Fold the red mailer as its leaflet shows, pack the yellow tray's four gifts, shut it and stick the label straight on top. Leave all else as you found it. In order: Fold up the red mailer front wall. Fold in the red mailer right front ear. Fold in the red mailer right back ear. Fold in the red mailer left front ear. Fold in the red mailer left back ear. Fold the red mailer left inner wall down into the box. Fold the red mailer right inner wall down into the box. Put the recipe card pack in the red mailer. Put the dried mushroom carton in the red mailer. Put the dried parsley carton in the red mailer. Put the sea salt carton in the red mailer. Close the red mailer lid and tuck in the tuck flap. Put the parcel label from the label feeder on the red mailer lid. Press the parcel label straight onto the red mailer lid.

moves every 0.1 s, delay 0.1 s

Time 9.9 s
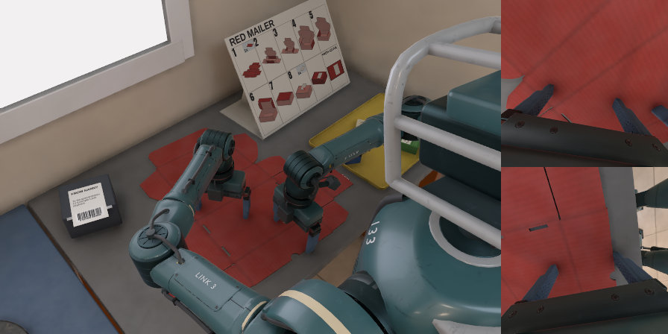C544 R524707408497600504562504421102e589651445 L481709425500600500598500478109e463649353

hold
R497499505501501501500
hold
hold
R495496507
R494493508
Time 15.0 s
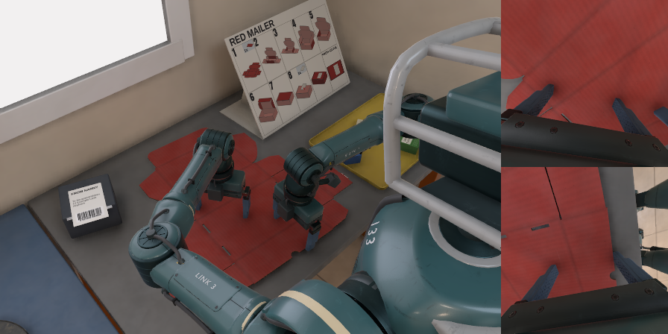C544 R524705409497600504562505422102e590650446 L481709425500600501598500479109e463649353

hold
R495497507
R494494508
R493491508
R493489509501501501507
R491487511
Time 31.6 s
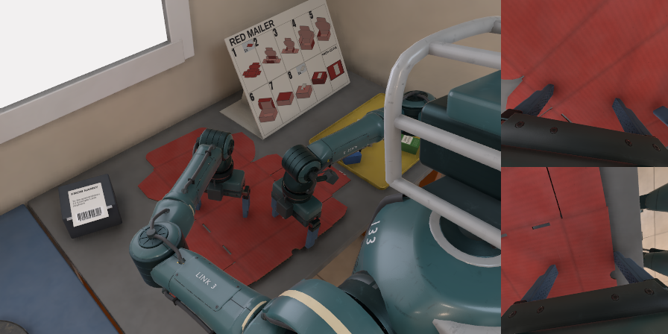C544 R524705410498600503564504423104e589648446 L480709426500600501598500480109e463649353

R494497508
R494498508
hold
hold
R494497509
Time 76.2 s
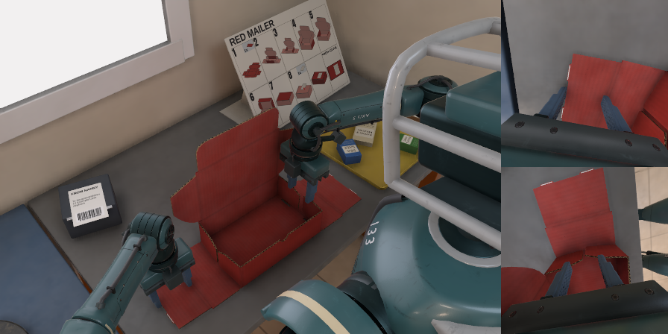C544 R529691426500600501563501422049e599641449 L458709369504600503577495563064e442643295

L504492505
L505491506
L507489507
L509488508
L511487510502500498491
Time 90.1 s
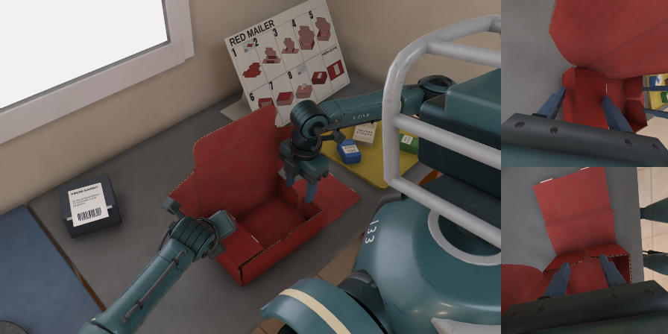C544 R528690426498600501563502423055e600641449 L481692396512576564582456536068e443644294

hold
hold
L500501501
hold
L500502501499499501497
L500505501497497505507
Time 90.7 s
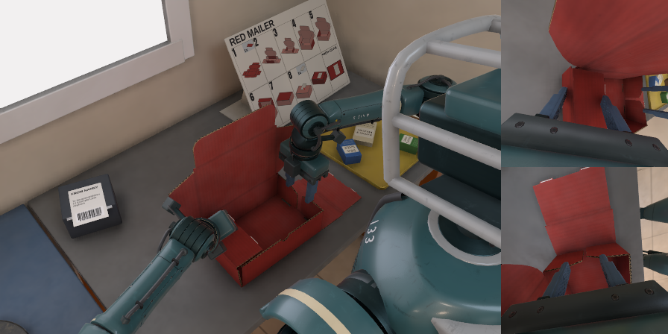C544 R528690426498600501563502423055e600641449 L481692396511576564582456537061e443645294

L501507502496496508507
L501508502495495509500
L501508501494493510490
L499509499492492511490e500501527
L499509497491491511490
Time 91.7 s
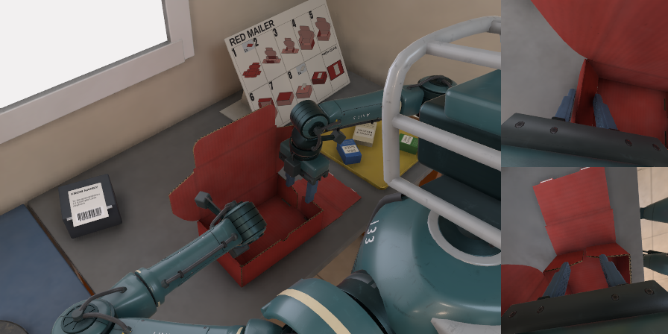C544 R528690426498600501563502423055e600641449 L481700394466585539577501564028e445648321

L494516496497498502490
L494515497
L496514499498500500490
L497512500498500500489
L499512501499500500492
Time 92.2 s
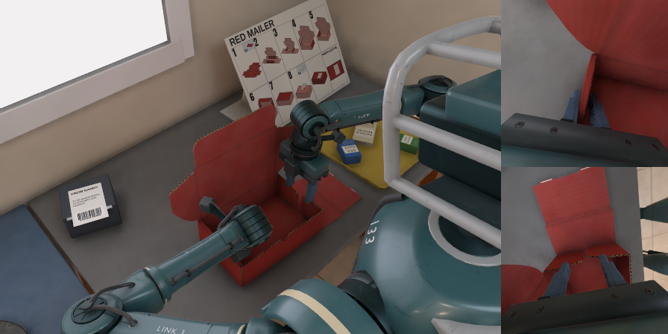C544 R528690426498600501563502423055e600641449 L479704393463585537576504565014e446650320

L500511502499499500494
L501510503
L501513502
L501517502
L501520502e503504508
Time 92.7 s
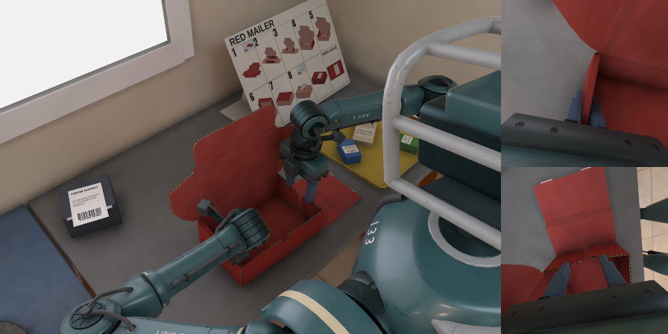C544 R528690426498600502563502423055e599641449 L479705393465585539576502565011e446651319

L501522502497499502504e504507509
L500522502e504509507
L500522503
hold
hold
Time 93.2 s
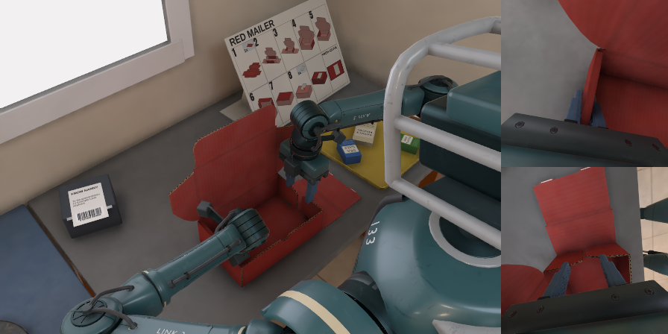C544 R528690426498600502563502422055e599641449 L479706392465587536576503565011e446650320

R501499501 L499509503502501501505
R503486502498499498507 L499500503503502499490
R510483505499495499500 L498497503504502500500
R518488509500489500500 L497498503503501502500
R520495511500485501500 L493499508
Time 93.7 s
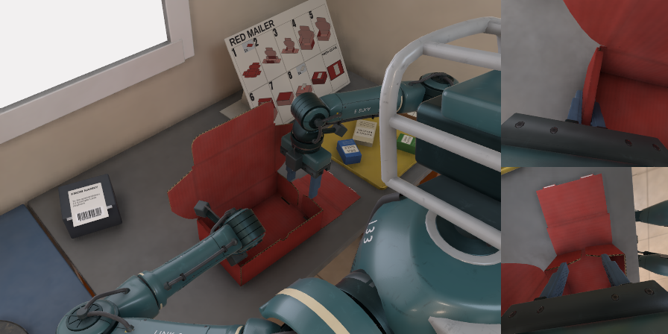C544 R531685428500600500567500426062e604638450 L479706393468586539577499564009e445650318

R517497510500483501500 L486500513
R515498509500482500500 L483500515500501501500
R514498509500482500500 L483500516
R512498511500483501500 L483500516
R510499513500483501500 L485500515501501501509e500495504
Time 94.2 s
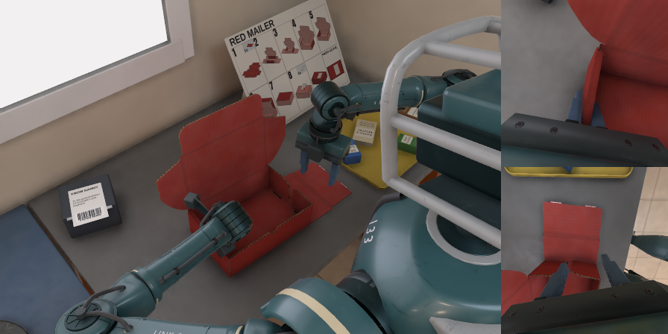C544 R540683433498600500588501452062e614637450 L471706400468586540578500562009e445649318

R508500515500483500500 L491501509
R505499517500483500500 L496502503500500501500
R501499517500482501500 L499510500499498502500
R498500517500482501500 L499517499498497504500
R496502517500482500500 L500518498498497504500
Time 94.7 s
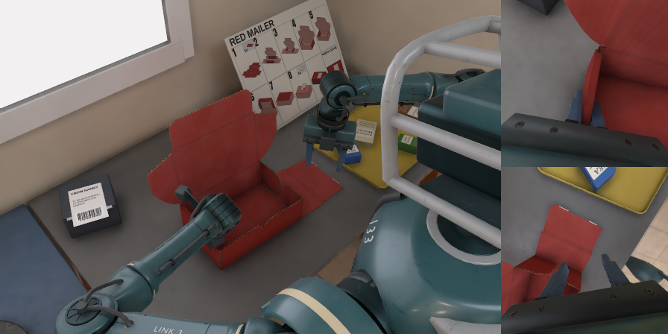C544 R543682442496600499599503487062e618637450 L468706403467586539578501562010e445648320

R495503517500482500500
R495504517500483501500
R495504517500483501500
R496507517500482501500
R498510515500482500500
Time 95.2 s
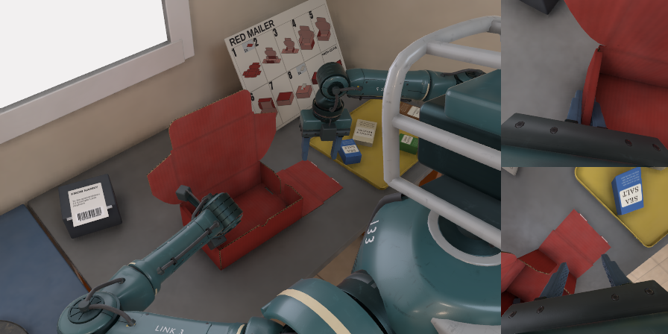C544 R540684451495600498598505520062e617638450 L468706403467586539578502562010e445648320

R501514512500483500500
R502515510500483501500
R503516508500482501500
R504517506500483501500
R506521505500484501500
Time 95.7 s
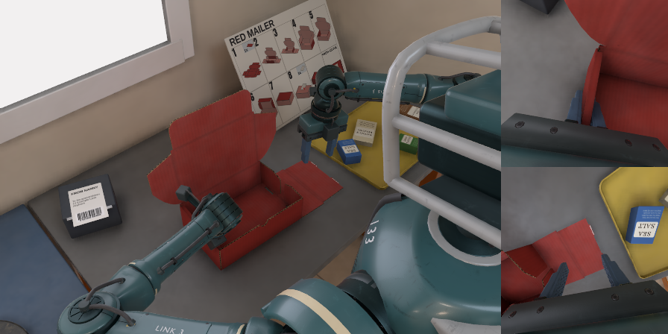C544 R541691455495600496587506549062e618641449 L468706403467586538578502562010e445648320

R506524505500486500500
R504529504500492500500
R501532502
R499527501e499506499
R499518500
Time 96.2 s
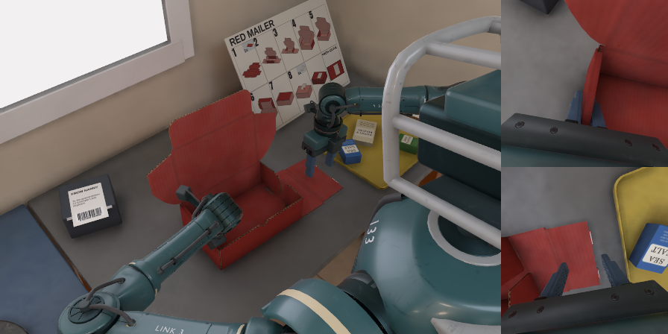C544 R543706457495600496578507562062e620646448 L468706403467586538578502563010e445648320

R499508500
R499507500
hold
hold
R495505498
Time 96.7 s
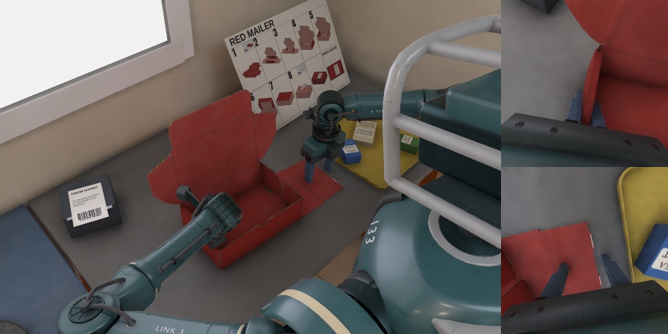C544 R543707457495600497578506562062e619645448 L468706403467586538578502563010e445648321

R490503495
R488502494
R490502495 L500516499
hold
R496502498
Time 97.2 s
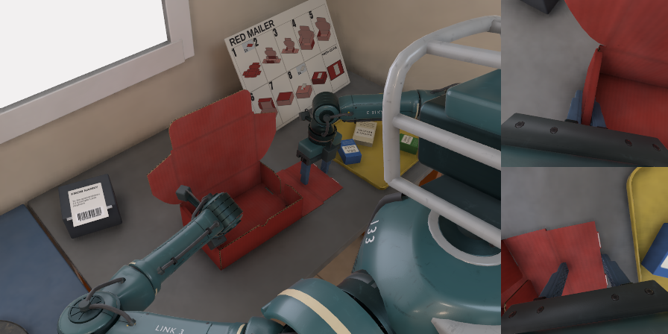C544 R541707456496600497579505561063e616646449 L468706403467586538578502563010e445648321

R496499498
R496497498
R495494497
R495492497
R493490496
R492489495
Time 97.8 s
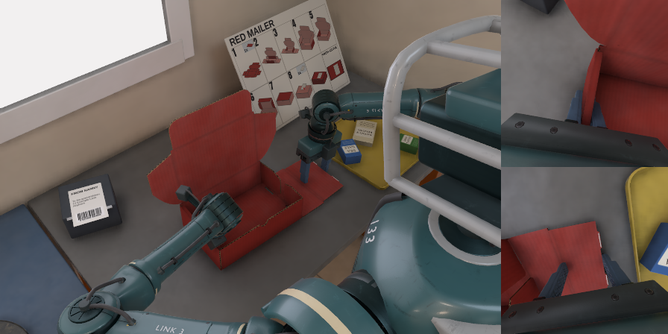C544 R540704455496600497579505561064e616645449 L468706403467586538578502563010e445648320

R490487493
R488486492
R485485490498499503507
R483486488496499505500
R481488486496500506500
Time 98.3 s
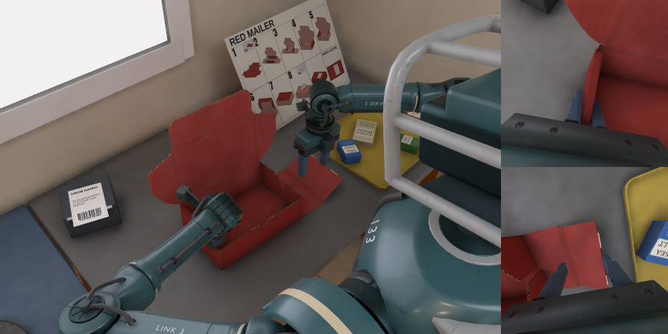C544 R538696453496600497579505561066e614642449 L468706403467586538578502563010e445648320

R482492487496500505500
R491494494496499504500
R504497504
R515506513499500501500
R520516516501500498500
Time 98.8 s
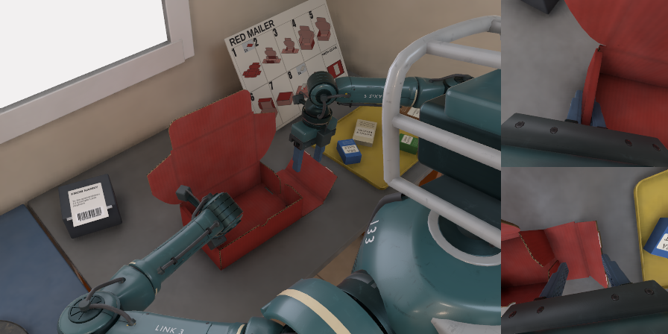C544 R536691452491599493578511562062e616641449 L468706403467586538578502563010e445648321

R515528513502500497500
R509534508502500497500
R503524504
hold
hold
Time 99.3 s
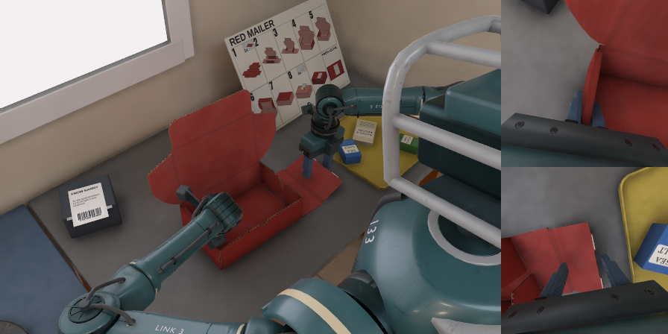C544 R542703456495600496578507562062e618645449 L468706403467586538578502563010e445648321

hold
R500501501
hold
R500501500
R500501500
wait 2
R495505498
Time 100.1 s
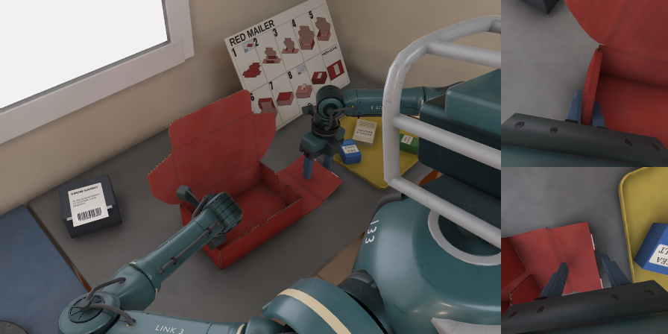C544 R542703456495600496578507562062e619645449 L468706403467586538578502563010e445648321

R491506496500500500492
R492498496
R494488497499500501485
R492485496498499502500
R490488494497499503483
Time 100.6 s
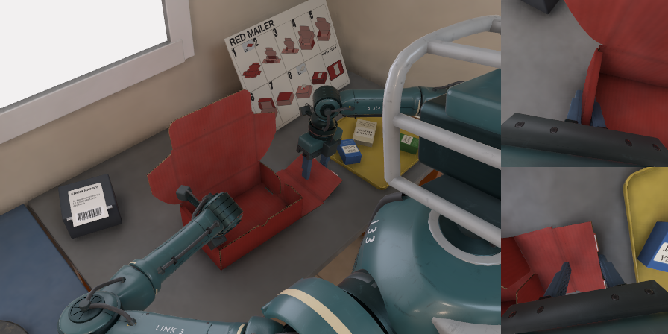C544 R540699455494600495578508562044e617644449 L468706403467586538578502563010e445648321

R490493494497500503500
R491497494497500503484
R491502494498500503500
R491506495498500503486
R492509495
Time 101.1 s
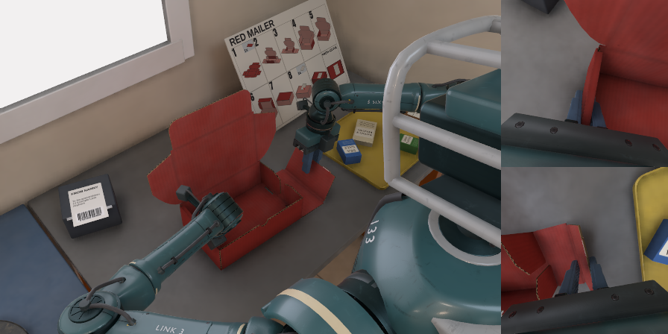C544 R536697452489599492578513561016e616644449 L468706403467586538578502563010e445648321

R495508498
hold
R499502500500500499500
R499501500500500499491
hold
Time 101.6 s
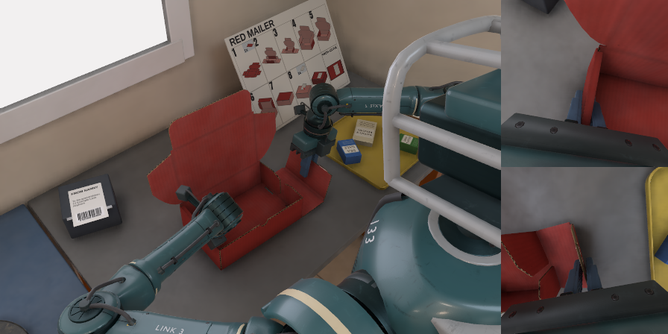C544 R534699450489599491578514561007e614645449 L468706403467586538578502563010e445648321

hold
hold
R502502503501500499500
hold
hold
R502497504
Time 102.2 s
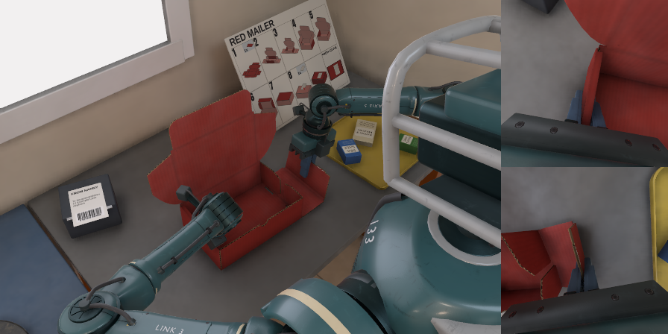C544 R534699450488599490577515562003e614645449 L468706403467586538578502563010e445648321

R502493504
R500488503503501496500
R498484501504501495500
R496481499505500494500
R494481498505500494500
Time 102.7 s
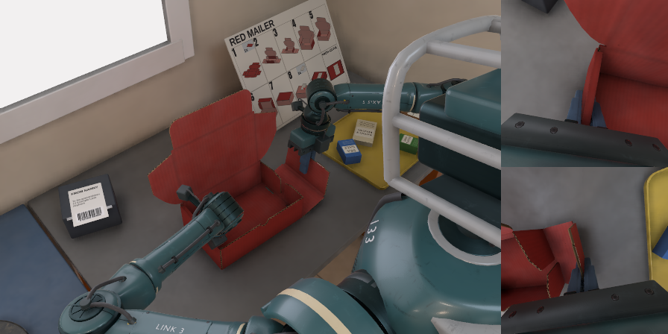C544 R533693449492599493578511562003e611642450 L468707403467587538578502563011e445648321

R491481496505500494500
R489481494505500494500
R486482492505501494500
R484484490505501494500
R482485488505500495500e472485497
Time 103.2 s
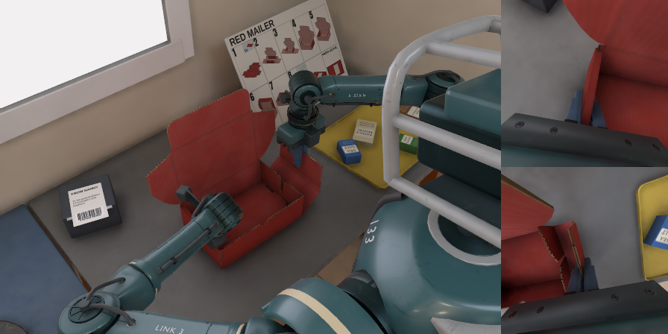C544 R527684445503600502578497562002e598636449 L468707403468586538578501563011e445648321

R481488488504500495500
R481492487504500495500 L499516498499498504500
R483496488504500496515e474490493
R491497494501500499510e490493497
R499496501498500503513e505497502
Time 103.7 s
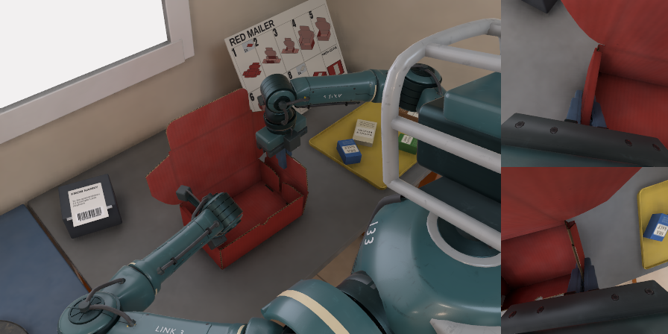C544 R518679438512599510577485562008e585631446 L468707403467587538578502563011e446648322

R503496504
R504494505498500503500
R514490511497500507500
R525487520497499512500
R530489525497499514500
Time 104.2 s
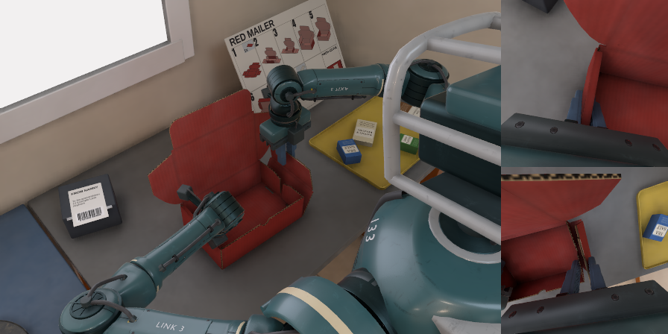C544 R523675442502600505578495562017e599630450 L468707403467587537577503563011e446647322

R531495526497499514540
R531502527497498514540
R530509528497498514540
R527516528497499514540
R523520525498499513536
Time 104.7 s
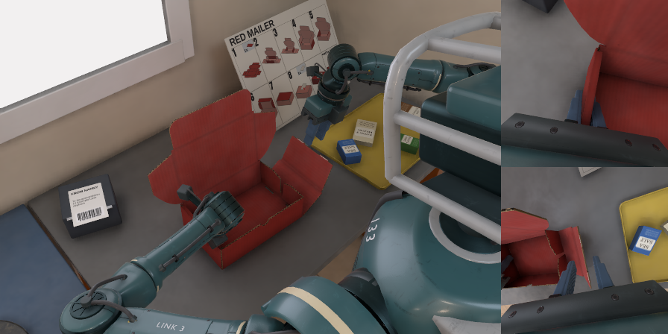C544 R540675456474597500574520564041e630636447 L468707403467587537577503563011e446647322

R514514515499499508500
R504505506
hold
L498515498
hold
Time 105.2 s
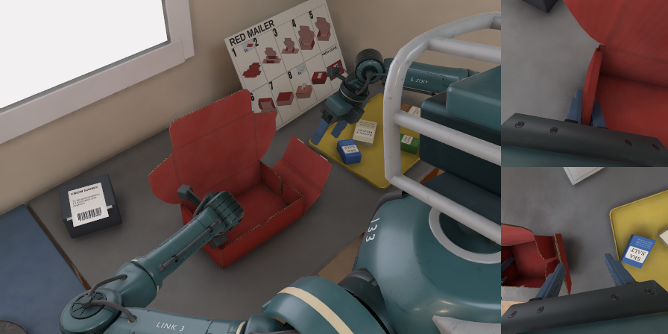C544 R545679461465593498571528564072e636637445 L468707403467587537577503563011e446647322

hold
R499501500
R498501500
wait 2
R499501501499500500500
hold
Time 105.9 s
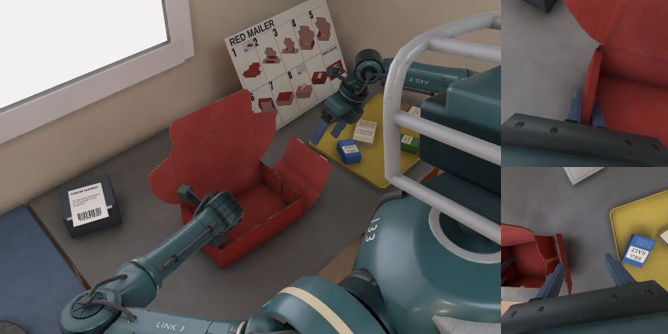C544 R545679461465593498571529564072e636637445 L468707403467587537577503563011e446647322

R498508501499499502500
R496520502497498506500
R491521499495497510500
R483511492494497513500
R475500485493496514500
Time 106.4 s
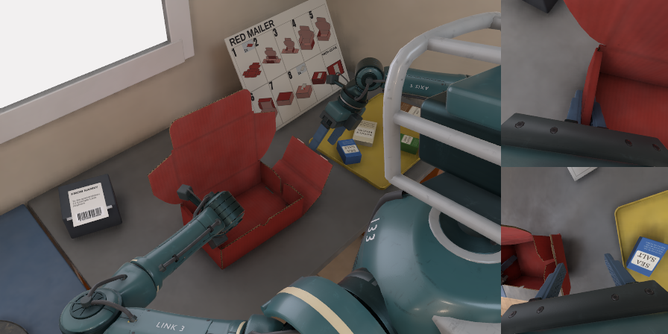C544 R542685460455589491565540565072e638641444 L468707403467587537577503563011e446647322

R469496481492495516500
R466497479492495517500
R466501478493495516500
R466505479494495514500
R467509480497496511500
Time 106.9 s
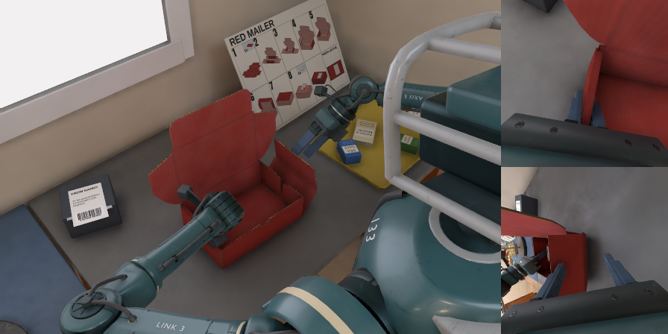C544 R524684448431567474541567562072e634649444 L468707403467587537577503563011e446647322

R470511482502499508495e485510502
R473512484507501505500
R479511488510502500495
R488509493513505494500
R493506497514508490497
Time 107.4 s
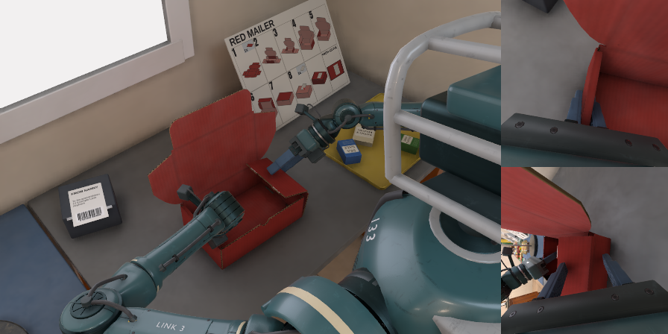C544 R512689440427567484540559570066e626651446 L468707403467587537577503563011e446647322

R495504498514509489500
R496505499513508490496
R498507500510507492500
R499508500509506492497
R499508500508506492500
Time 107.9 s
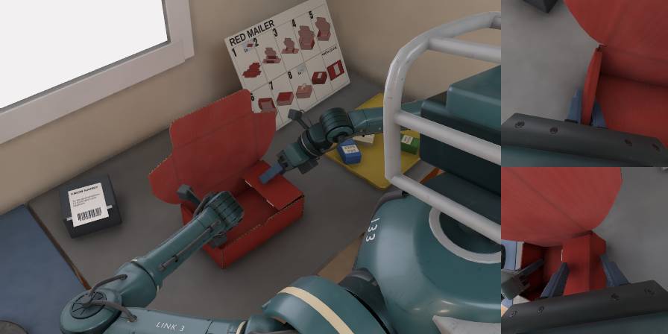C544 R511692439439579510558535573057e617649448 L468707403467587537577503563011e446647322

R500508500508507492491
R502509501509508490500
R503509501510509488490
R504509501510509487492
R505510502509509487492
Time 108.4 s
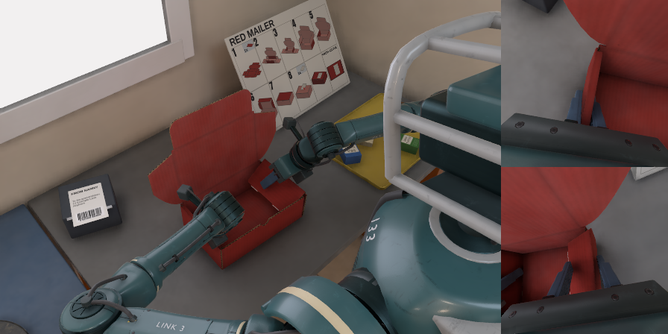C544 R512695439456584531572513568040e604649448 L468707403467587537577503563011e446647322

R505511503508508489500
R505512504506506492492
R505514504
R505516505500501498490
R503515504
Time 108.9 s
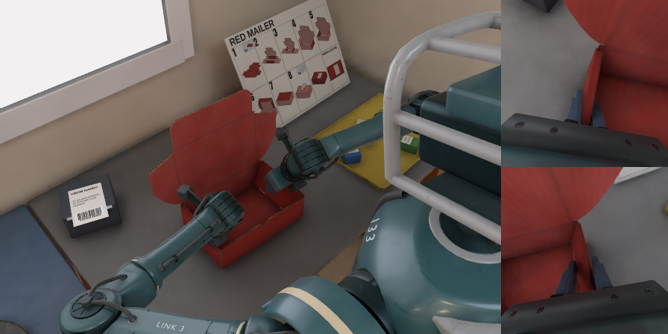C544 R514700440471585544579496561025e598650447 L468707403467587537577503563011e446647322

R502513503500500498487
R501511503
R500510501499500499492
R498509499500501499494
R498511499500501498500
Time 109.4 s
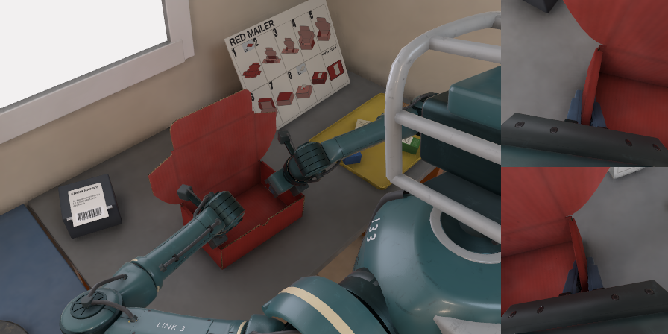C544 R515702441470585543579497561011e599651447 L468707403467587537577503563011e446647322

R498515499
R499519500
R499521499500501497504
R499522500501502497500
R499522500
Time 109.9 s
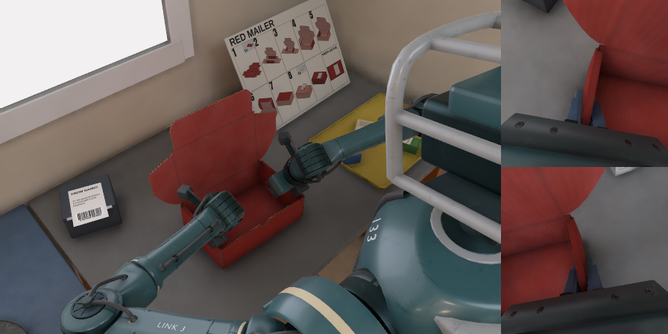C544 R515704441470586542579498561011e599651447 L468707403467587537577503563011e446647322

R498522500
hold
hold
R499510501503501498515 L498508500501499503515
R499501501 L499501501
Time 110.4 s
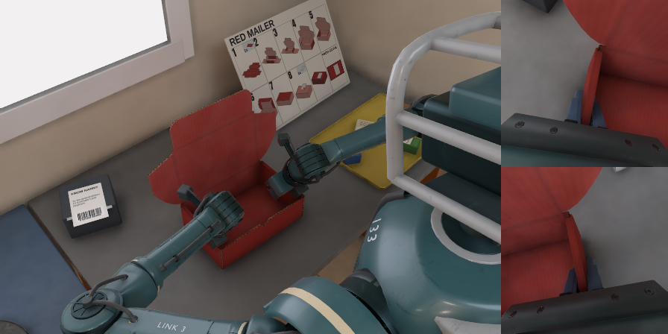C544 R515704441472587541579497561021e599651447 L468707403467587536577503563020e446647322

R500494499503501500500 L501495500
R502488495 L504489497
R507473488 L511474489
R512459482 L515460484
R513452486 L511459488500503501500e496479497
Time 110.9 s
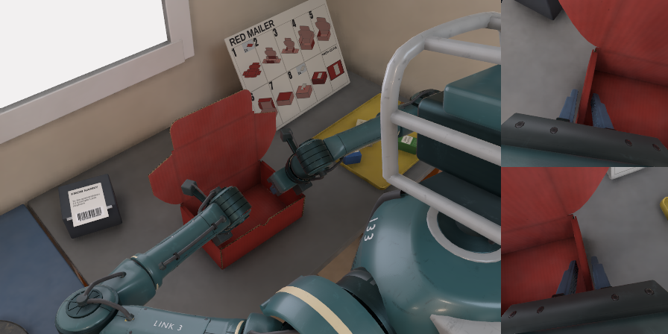C544 R519690435472585543579495561026e599647448 L473693399465585538577504563026e445644321

R514454497499502500500 L504465495499507500500e496478495
R520469513495507499500 L500474498498512500505
R528485526492513499540 L499482498498517500500
R533495533491516499540 L498488497497518499500
R533499534491516499540 L496490495497518499497
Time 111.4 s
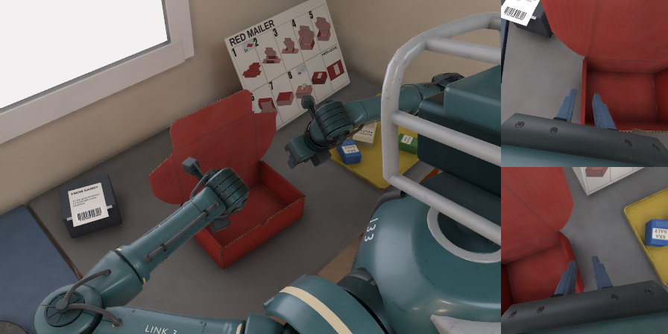C544 R533678446481590538590501544042e611639450 L473681397476587543591506540030e442635314

R533501534491515499539 L495492494498518500500
R533501534491515499500 L494493492498518500500
R533500533491516499500 L493494491498518499500
R533500533491516499500 L493495491498518499500
R533500533491516499500 L493496490498518500500
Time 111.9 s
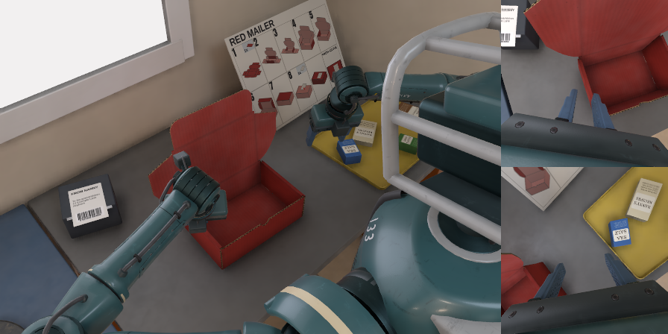C544 R550678464491596525599505515077e628638448 L469677392492589545600506507028e441633302

R532500533491516499500 L493497490498519500500
R532500533491515499500 L492497490498519499500
R533502532492515499500 L492497490498518499500e501495485
R533506531492516499500 L493497489497518500500
R532510531491516499500 L493497489498518500500
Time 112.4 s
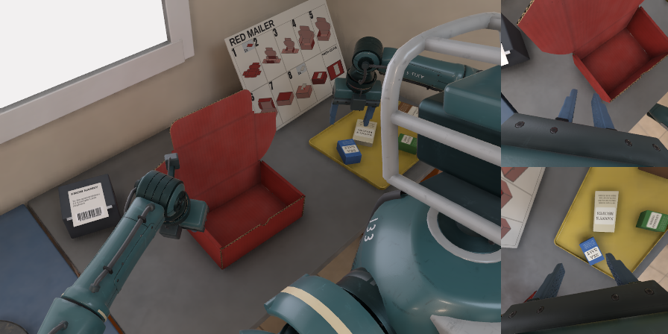C544 R566679480497599512599504488077e636637445 L466676387506590542597505476028e442632292

R531514530491515499500 L492497489498518500500
R529514527492514499500 L492497489498519500500
R518509516495509499500 L492496489498519500500
R506503505 L492496489498518499500
L492497488497518499500
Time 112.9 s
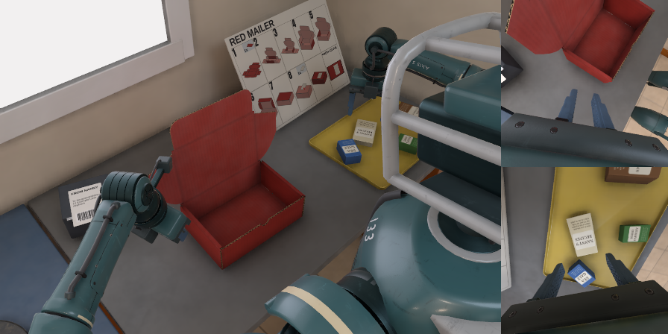C544 R577684491500600500595500469077e636638445 L461673381522592533581502441028e443632288

L492497488497518500500
L492496489498518500500
L492496489498517500500
L495498493499511500500
hold
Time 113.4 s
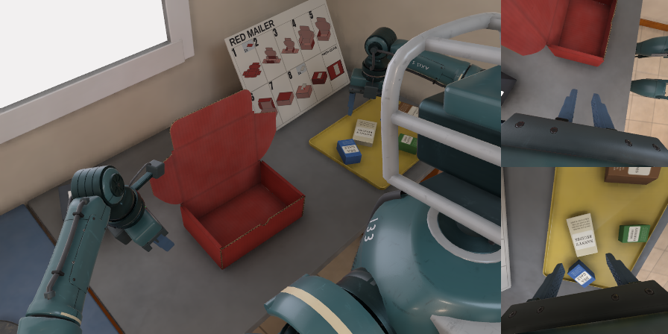C544 R577684491500600500595500469077e636638445 L457672376529593524563500422028e442632289

hold
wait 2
L500500499
R501500500
L500500499
hold
